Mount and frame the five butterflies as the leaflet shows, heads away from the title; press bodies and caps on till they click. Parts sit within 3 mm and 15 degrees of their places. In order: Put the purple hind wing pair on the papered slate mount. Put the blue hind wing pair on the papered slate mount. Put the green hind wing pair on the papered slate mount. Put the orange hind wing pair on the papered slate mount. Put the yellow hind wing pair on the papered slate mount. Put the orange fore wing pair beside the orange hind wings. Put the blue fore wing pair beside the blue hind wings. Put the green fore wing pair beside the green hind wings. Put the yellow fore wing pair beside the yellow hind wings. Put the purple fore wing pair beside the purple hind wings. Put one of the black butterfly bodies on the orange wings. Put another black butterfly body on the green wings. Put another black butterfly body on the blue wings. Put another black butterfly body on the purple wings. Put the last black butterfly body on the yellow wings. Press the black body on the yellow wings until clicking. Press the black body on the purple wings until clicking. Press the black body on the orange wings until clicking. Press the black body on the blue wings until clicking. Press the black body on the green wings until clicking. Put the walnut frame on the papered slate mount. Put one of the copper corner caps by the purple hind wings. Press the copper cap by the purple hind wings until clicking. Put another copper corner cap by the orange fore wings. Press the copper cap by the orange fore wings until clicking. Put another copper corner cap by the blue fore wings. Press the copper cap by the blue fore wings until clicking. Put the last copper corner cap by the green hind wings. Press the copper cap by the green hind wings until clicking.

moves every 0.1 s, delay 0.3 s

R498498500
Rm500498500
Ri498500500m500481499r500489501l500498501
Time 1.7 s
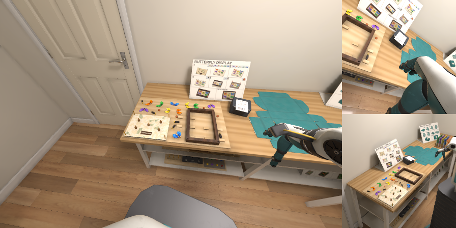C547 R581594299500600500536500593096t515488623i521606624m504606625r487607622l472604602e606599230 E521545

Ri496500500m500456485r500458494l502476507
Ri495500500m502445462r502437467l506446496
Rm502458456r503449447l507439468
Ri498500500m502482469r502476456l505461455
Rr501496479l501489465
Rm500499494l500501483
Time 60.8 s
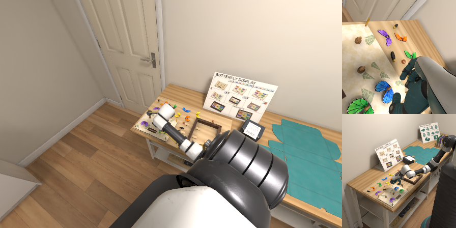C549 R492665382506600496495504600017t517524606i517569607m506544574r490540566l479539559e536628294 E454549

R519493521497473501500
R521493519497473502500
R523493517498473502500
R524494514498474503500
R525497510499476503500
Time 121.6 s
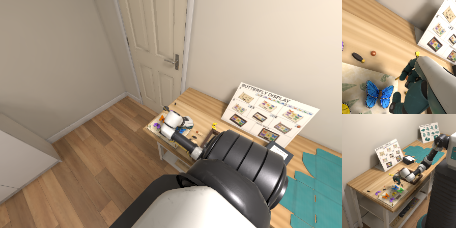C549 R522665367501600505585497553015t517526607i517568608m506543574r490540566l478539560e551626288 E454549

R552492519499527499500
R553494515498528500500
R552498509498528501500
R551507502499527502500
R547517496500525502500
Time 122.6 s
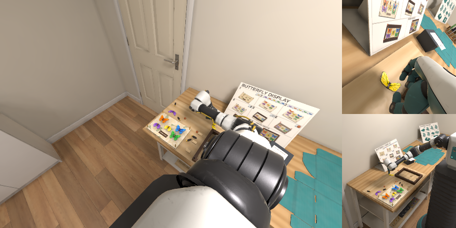C549 R573669381501600499594499465015t517526607i517568608m506543574r490540566l478539560e570601314 E454549

hold
hold
R499506499
R499513499
R499517498
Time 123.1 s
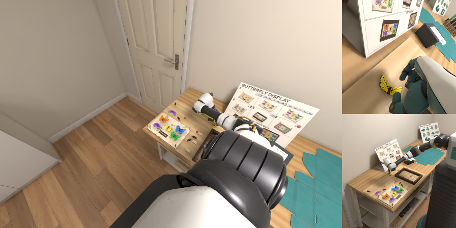C549 R577672380500600500592500460015t517526607i517568608m506543574r490540566l478539560e570601313 E454549

R499516499
R499513499500500500500
R499509499
R499507499
R499504499
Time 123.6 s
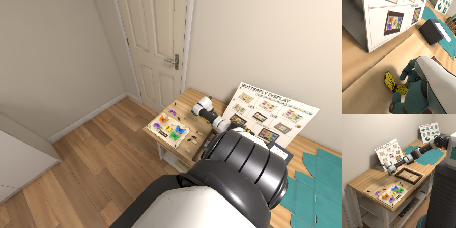C549 R577680380500600500592500460015t517526607i517568608m506543574r490540566l478539560e565606312 E454549

R499501499
hold
hold
Rt501505500i501495500
hold
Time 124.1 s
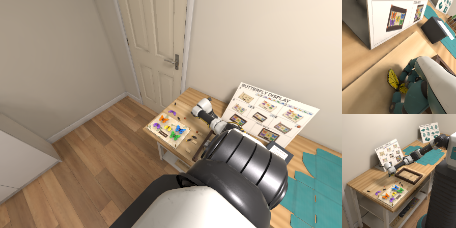C549 R577683380500600500592500460015t517526607i517568608m506543574r490540566l478539560e561608313 E454549

hold
Ri500495501
Rt500502500
Rt500502500i500495500
Rt500503500i501495500
Rt500500499i500499499
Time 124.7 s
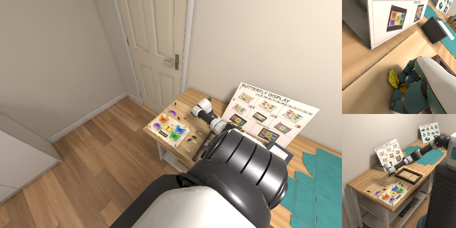C549 R577683380500600500592500460008t517530607i518563608m506543574r490540566l478539560e561608313 E454549

Rt500502498i500497498m500500498r500500499l501500498
Rt500503498i500496498m500500497r500500497l501500497
Rm500500497
Rm500500497r500500497l501500497
Rm500500497r500500497
